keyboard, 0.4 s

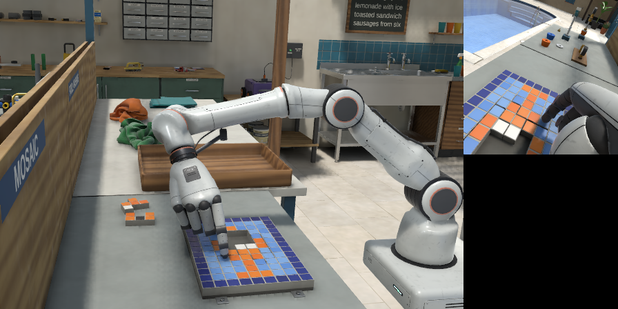R -13 502 1070, 27 96 5, 23 -1 -97, 75, tips 21 2 177, 21 132 178, 9 63 91, -14 59 81, -32 59 74. Base. Camera 549, 1 27 96, 100 -4 0

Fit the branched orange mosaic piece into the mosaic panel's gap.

> z9 thumb 0 -1 0 index 0 2 0 middle 0 -1 10 ring 0 -1 7 little 1 -3 7
